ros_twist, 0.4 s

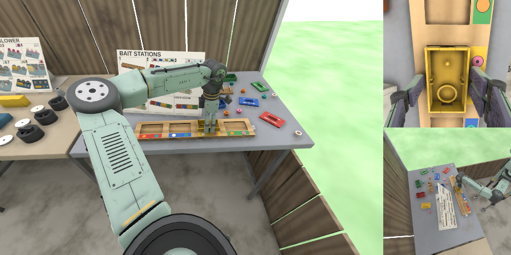R 710 -175 41, 0 0 -100, -99 12 0, 67. Base. Camera 235 -14 522, 69 -12 -72, -17 -98 0

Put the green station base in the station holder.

twist: {linear: {x: -0.001, y: -0.001, z: 0.049}, angular: {x: 0.00, y: 0.00, z: -0.05}}
gripper: {position: 0.068}
cmd_vel: {linear: {x: 0.000, y: 0.000}, angular: {z: 0.000}}
